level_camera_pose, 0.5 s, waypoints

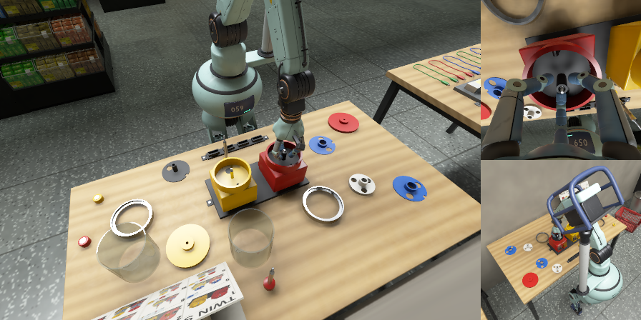R 130 585 532, 0 100 -1, -96 0 29, 28, tips 0 -22 146, 19 11 147, -19 11 146. Base. Camera 718, -2 76 65, 100 3 0
R533646383500600499404500529028t500500500i500500500m500500500 B500500500

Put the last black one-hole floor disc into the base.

R528636383500600499404500528028
